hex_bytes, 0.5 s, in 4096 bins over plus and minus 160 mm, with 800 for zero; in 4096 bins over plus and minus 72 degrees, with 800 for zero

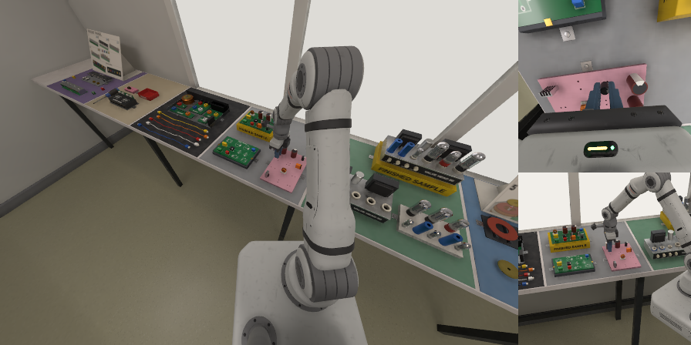R 94 632 591, 0 100 0, 54 0 84, 14. Base. Head 0 53. Camera 683, 0 80 60, 100 0 0

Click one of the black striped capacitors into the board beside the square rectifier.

A0271F74A7FA7FCC3DFEE800800800800800
